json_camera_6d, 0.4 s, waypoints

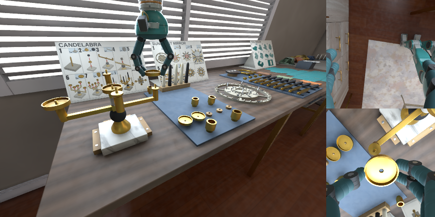R -31 -120 381, 0 87 50, -99 -7 11, 43, tips 0 -30 145, 12 30 147, -12 29 146. L -452 25 -283, 0 87 50, 83 -28 48, 126, tips 0 75 145, 12 -74 147, -12 -74 147. Base. Head -34 30. Camera 276, 0 -87 -50
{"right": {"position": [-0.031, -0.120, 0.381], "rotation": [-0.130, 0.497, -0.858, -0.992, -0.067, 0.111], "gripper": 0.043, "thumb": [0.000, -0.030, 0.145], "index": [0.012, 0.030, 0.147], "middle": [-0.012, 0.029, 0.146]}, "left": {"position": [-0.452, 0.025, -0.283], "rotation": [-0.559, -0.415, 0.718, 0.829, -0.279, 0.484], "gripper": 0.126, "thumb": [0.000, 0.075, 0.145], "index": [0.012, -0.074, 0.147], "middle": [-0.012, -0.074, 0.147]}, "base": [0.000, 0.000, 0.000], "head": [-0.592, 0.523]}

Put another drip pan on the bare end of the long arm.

{"right": {"position": [-0.025, -0.104, 0.368], "rotation": [-0.121, 0.496, -0.860, -0.993, -0.070, 0.100], "gripper": 0.028, "thumb": [0.000, -0.009, 0.139], "index": [0.012, 0.012, 0.142], "middle": [-0.012, 0.012, 0.142]}, "left": {"position": [-0.452, 0.025, -0.283], "rotation": [-0.559, -0.415, 0.717, 0.829, -0.279, 0.485], "gripper": 0.126, "thumb": [0.000, 0.075, 0.145], "index": [0.012, -0.074, 0.147], "middle": [-0.012, -0.074, 0.147]}, "base": [0.000, 0.000, 0.000], "head": [-0.592, 0.523]}
